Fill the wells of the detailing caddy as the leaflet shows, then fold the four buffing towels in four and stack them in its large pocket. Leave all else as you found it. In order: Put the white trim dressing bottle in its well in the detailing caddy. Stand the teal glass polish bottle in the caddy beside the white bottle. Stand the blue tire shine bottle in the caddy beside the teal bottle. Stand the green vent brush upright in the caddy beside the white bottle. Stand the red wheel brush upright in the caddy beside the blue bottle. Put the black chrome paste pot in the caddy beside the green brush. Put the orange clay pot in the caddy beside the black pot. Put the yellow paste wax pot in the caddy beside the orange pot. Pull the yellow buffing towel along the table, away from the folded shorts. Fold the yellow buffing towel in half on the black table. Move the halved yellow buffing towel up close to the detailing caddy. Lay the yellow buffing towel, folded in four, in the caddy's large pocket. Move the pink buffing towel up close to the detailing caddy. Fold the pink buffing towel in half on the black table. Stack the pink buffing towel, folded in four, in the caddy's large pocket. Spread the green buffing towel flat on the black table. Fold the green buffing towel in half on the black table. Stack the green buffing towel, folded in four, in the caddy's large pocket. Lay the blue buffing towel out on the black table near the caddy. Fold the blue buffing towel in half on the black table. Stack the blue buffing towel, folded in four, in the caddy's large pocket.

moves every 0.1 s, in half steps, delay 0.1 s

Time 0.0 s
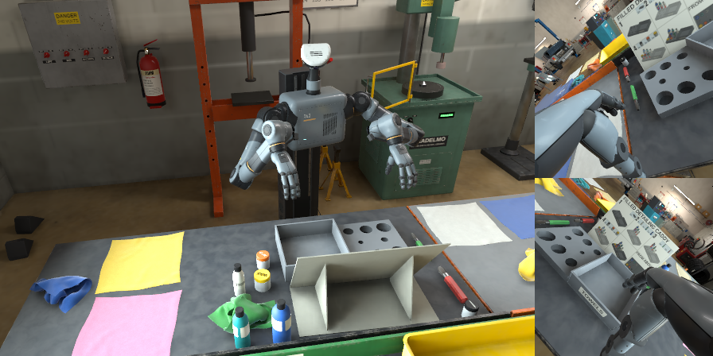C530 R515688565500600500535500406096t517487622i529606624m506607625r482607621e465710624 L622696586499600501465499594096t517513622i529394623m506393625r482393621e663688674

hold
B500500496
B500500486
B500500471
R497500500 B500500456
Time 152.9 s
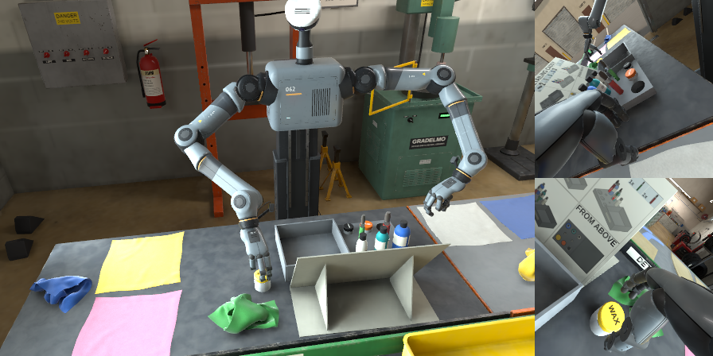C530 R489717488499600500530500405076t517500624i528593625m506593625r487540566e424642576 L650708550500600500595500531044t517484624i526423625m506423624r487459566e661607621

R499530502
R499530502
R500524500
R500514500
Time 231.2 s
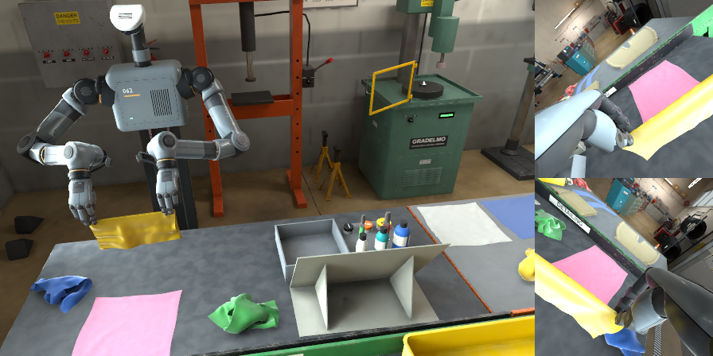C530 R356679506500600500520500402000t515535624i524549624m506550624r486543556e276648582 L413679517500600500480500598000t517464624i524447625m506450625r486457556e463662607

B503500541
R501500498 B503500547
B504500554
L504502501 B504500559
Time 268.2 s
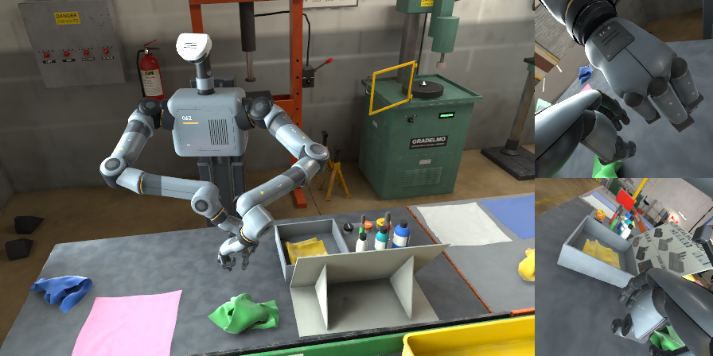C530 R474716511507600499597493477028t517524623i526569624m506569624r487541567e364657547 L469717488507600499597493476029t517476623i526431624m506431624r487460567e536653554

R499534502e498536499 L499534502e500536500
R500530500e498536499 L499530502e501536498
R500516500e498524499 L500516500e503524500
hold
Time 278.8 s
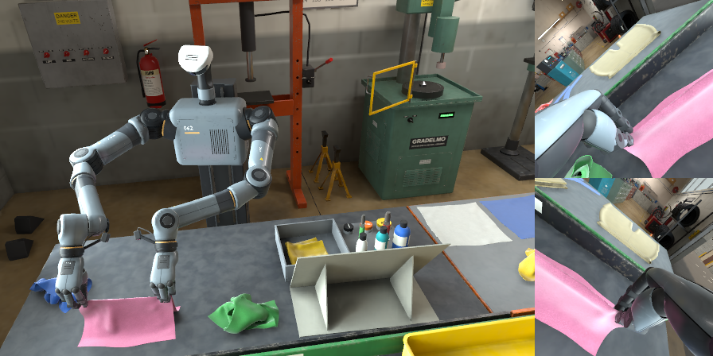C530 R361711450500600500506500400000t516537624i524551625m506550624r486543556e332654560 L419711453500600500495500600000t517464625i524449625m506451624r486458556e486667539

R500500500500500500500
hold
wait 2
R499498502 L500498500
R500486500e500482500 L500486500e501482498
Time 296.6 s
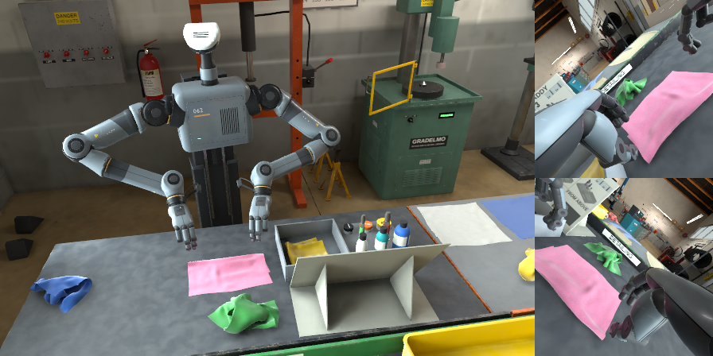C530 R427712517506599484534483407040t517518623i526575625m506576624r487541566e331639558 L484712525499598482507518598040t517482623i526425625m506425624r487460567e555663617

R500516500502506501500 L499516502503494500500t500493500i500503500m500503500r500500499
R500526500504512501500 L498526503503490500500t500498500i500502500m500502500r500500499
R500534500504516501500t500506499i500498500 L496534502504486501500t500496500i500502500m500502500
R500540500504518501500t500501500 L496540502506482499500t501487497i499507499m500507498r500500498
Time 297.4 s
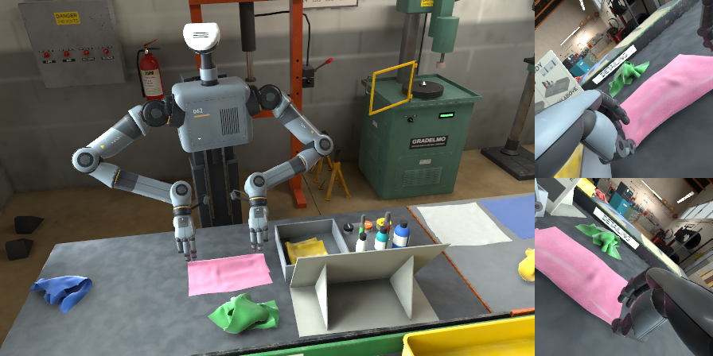C530 R427726517502599489516488402029t517525624i526570625m506571625r487541566e336651558 L483726526501599489489511599024t517471622i526431624m506431624r487460566e548672616

R500524500502502501500e508508496 L499522502
R500518500 L500520500t500503501i500499501
R500516500 L500518500
R500518500 L500518500
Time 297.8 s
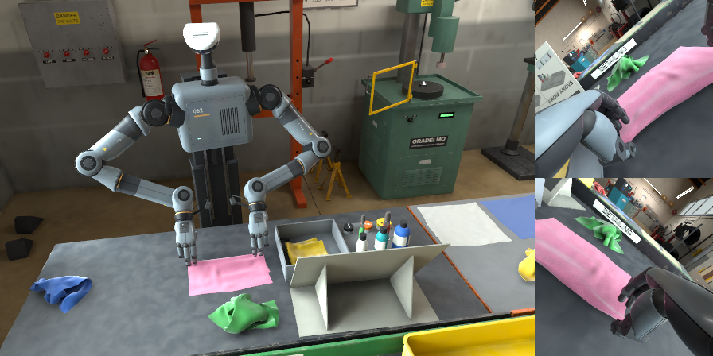C530 R426731517501599490514490402031t517523624i526571625m506571625r487541566e338654557 L483731526502599490487511599032t517477623i526429625m506429624r487460567e546674616

R500516500 L499516502
R500512500 L499512502
R500506500 L500506500
hold
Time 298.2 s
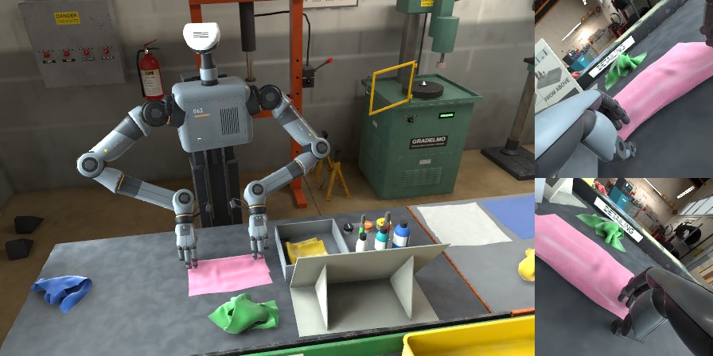C530 R427733517501599490514490402031t517523624i526571625m506571625r487541566e338656558 L483734526501599489487511599032t517478624i526429625m506429624r487460567e545675617

L501502498
Rt500499500
hold
R500506500500502500500t500503500i500497500m500496500 Lt500497500i500504500m500502500
R500506497507502501500t500505500i500495500m500494500 L501504498507498501500t500494500i499506500m500504500
R500506497513500503500i500495500 L502506497514500501500i499506500m500504500
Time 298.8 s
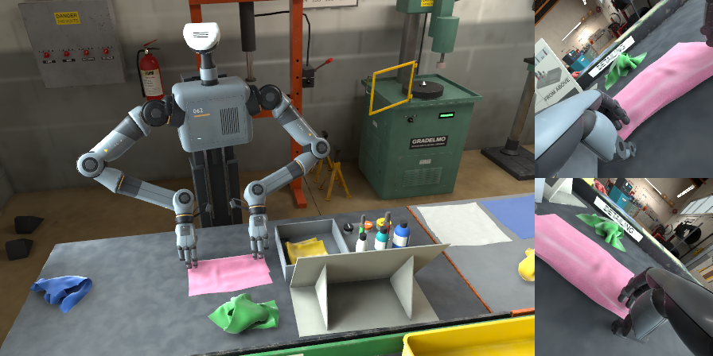C530 R427734517501600491514491401028t516524623i526570625m506569625r487541566e339656558 L483734526501600490487510599030t517477624i526431625m506430624r487460567e545675617

R499506494509500502500t501505500i499495500m500494500 L501506496512500502500t500495500i499506500m500504500
Rt501505500i499495500m500494500 Lt500496500i499506500m500504501
Ri499495500m500494500 Lt500496500i499506500m500504501
R499504502500500500500t500505500i499494500m500494500 Lt500496500i499507499m500504500
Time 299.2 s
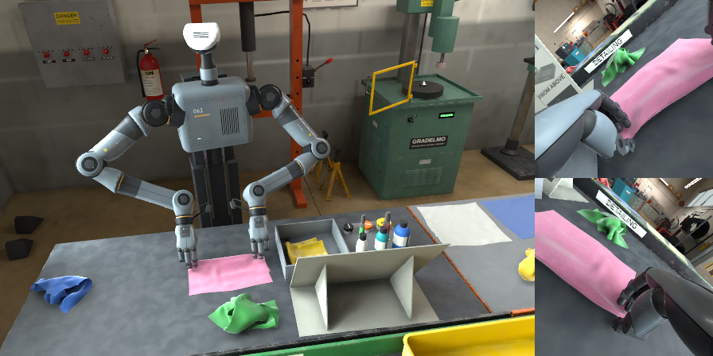C530 R427734517501600496514496401017t517528624i525563625m506562625r487541566e339655557 L483734526500600496486504599018t517471624i525438625m506436625r487460567e545675614

Rt500505500i499494500m500494500 Lt500495500i499507499m500505500
Rt500506500i499494500m500494500 Lt500495500i499506500m500505500
R498504499t500506500i499494500m500494500 Lt500495500i500505500m500504500
Rt500506500i499494500m500495500 Lt500495500i499505500m500504500
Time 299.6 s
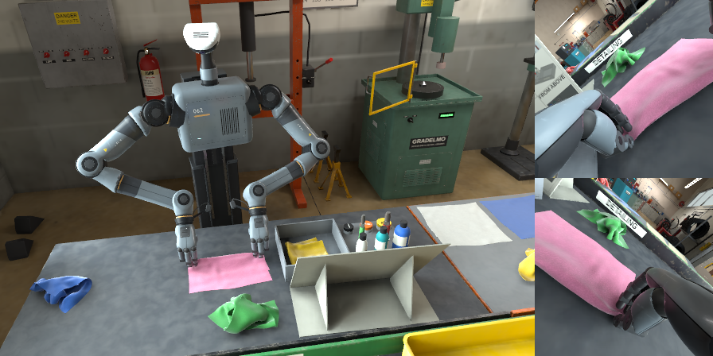C530 R427734517501600496514496401006t517533624i524556625m506554625r487541566e339655557 L483734526501600496486504599006t517466624i524445625m506442624r487460567e545675614

Rt500507500i499493500m500495500 Lt500495500i499506499m500504500
Rt500508499i499493498m500495499 Lt500495500i499506499m500504501
Rt500509499m500499500 Lt500494500m500504501
Rt501515496i499493498m500493497r500500499 Lt500493499m500505500
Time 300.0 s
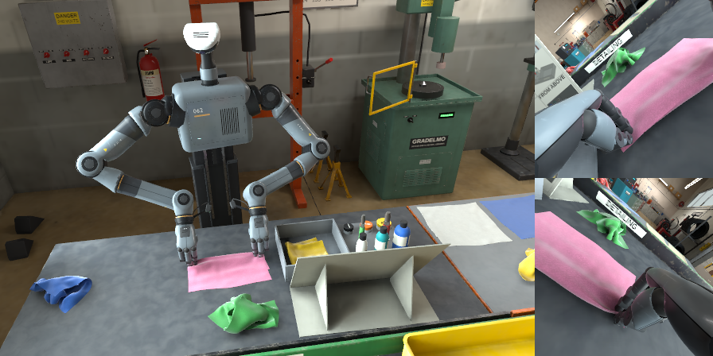C530 R427734517501600496514496401000t516534625i524550625m506551626r487541566e339655557 L483734526501600496486504599000t517462624i524450625m506446625r487460567e545675614

Rt503525491i499489496m500488494r500500497 Lt500492499m500505500
Rt504534485i499485493m500484491 Lt501492498m500502499
Rt504533486r500500497 Lt503482494i499509497m500506497r500500498
Rr500500497 Lt504473488i499514494m500510494r500500497
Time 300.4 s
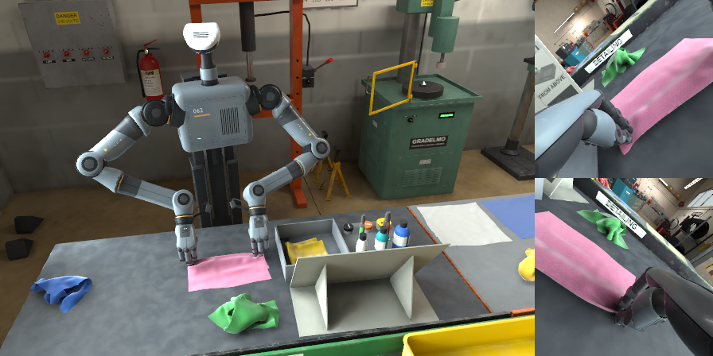C530 R427734517501600496514496401000t516536625i524550625m506551625r487541564e339655557 L483734526501600496486504599000t516459625i524449625m506450624r487460567e545675614

Lt505471487i499516493m500511494
Rr500500497 Lr500500497
Rr500500497 Lr500500497
hold
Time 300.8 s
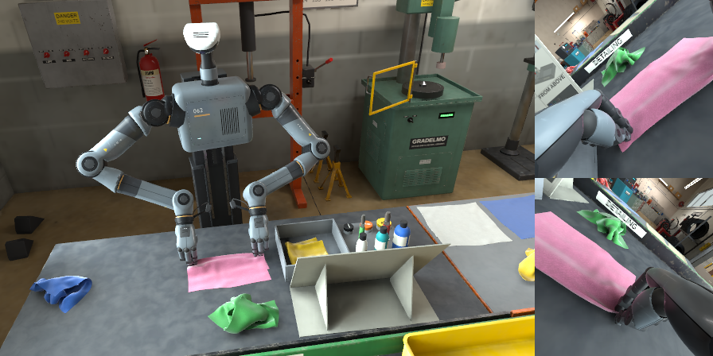C530 R427734517501600496514496401000t515536625i524550625m506550625r487541560e339655557 L483734526500600496486504599000t516456624i524449625m506452623r487460563e545675614

Rr500501497 Lr500500497
L500502500t505474488
L500498500t503485493i499506497m500501497r500500499
Rr500501499 L500492500t502507499i501491501m500487501r500500504
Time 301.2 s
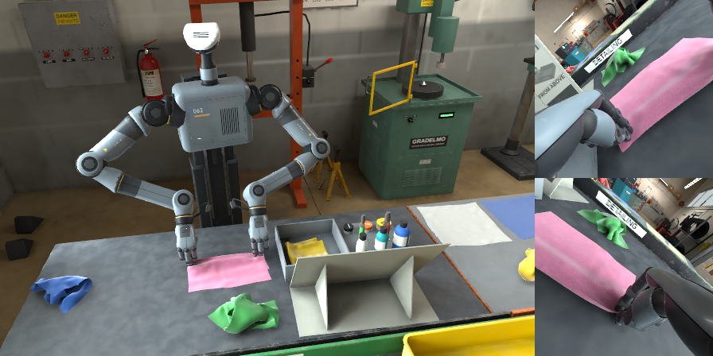C530 R427734517501600496514496401000t515536625i524550625m506550625r487542557e339655557 L483734526500600497486503599000t516456624i524449625m506452623r487460560e545675614

L498482499t501521500i502480499m500480501r500500506
L498474499498502499500t501524501i502482500m500484501r500500506
Rr500501500 L502472501497504500500i501485499m500485501
L501470506497506500500e516484502
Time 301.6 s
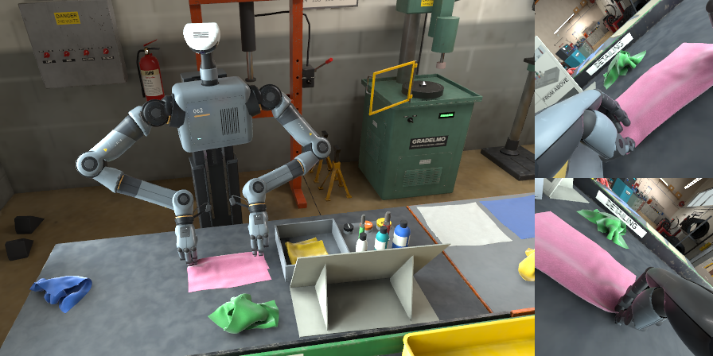C530 R427734517501600496514496401000t515536625i524550625m506550625r486542556e339655557 L483730526501600496487504599026t517475624i525432625m506434624r487460566e546674614

L499470507496506499500e517484504
L499472507494508498500
L498474509494510501500
L501476508494508501500
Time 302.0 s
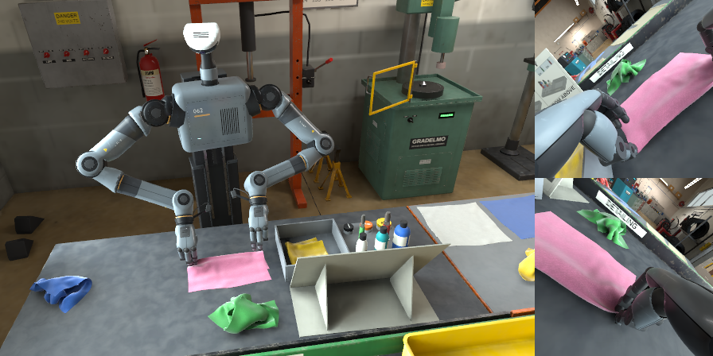C530 R427734517501600496514496401000t515536625i524550625m506550625r486543557e339655557 L483724528501600492493508599036t517480624i526427624m506427625r487460567e549671615

L501482506496506499500
L500488503
L500494500500502500500
hold
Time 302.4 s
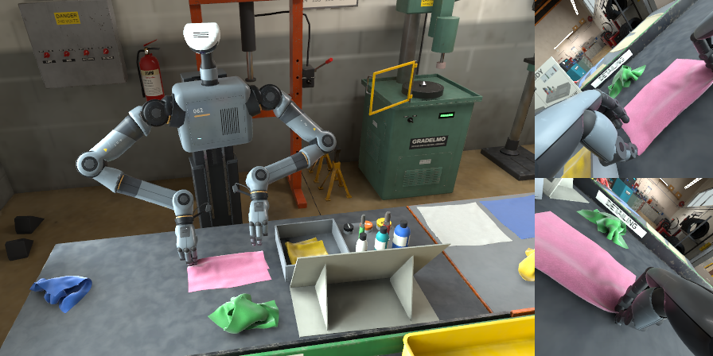C530 R427734517501600496514496401000t515536625i524550625m506550625r486543557e339655557 L483720529501599489497511599036t517480624i526427624m506427625r487460567e551669617

hold
L498506499500498500500t500495500i500502500m500503500
L497512498503496500500i500504500m500505500
L497522495504494501500
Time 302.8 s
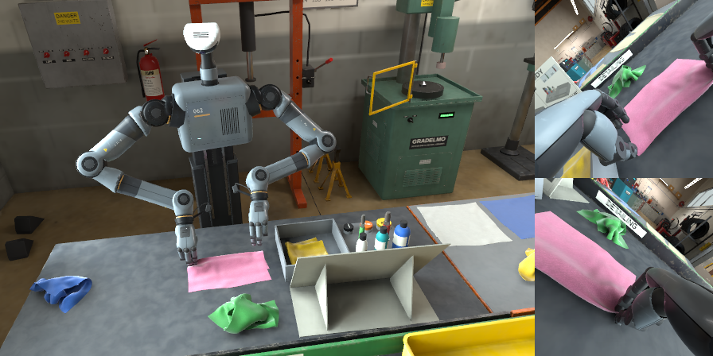C530 R427734517501600496514496401000t515536625i524550625m506550625r486543557e339655557 L483721529501599490496510599033t517478624i526428624m506428625r487460567e551669617

L496530492507490501500t500495499i500501500m500501499
L495534493507490501500t501489497i500504499m500504498r500500498
L495534493507490501500t500498499i500501500m500501500r500501500
L498530496504492501500t500495499i500503500m500503500r500500499
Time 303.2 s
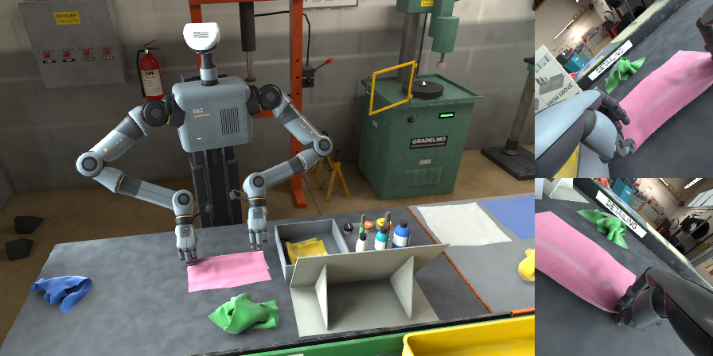C530 R427734517501600496514496401000t515536625i524550625m506550625r486543557e339655557 L482727528501600495489505599021t517469622i525432624m506432623r487460566e548672615

L500524497t500494498i500504499m500504499r500500497e494504495
L498520499t499505501i500500501m500499500r500500501
L501518498500500500500i500498501m500498501
L500516500
